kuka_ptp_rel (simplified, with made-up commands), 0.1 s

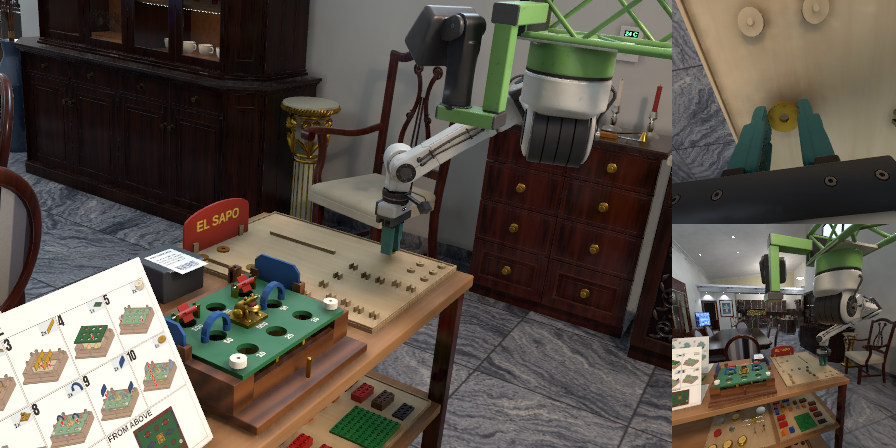R joints 71 93 -126 105 82 -55 35, 758 -271 39, 1 0 -100, -1 100 0, 29. Torso joints 479. Base. Camera -2 1268 720, 48 -80 -35, -84 -54 8

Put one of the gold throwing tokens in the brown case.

PTP_REL {A1 0.19, A2 1.58, A3 0.63, A4 3.63, A5 -0.39, A6 -0.49, A7 3.08}
GRIP(15.8)
